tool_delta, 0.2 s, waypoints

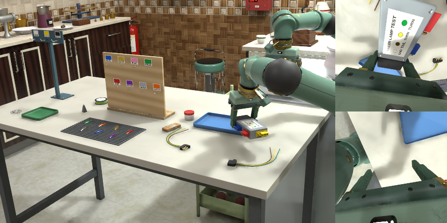R 401 426 1483, 0 100 -1, -83 0 55, 110. L 235 528 1333, -8 96 25, -96 -1 -29, 64. Camera 606, -2 34 94, 100 5 0

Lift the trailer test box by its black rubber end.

R500500500 L499479500507501523490
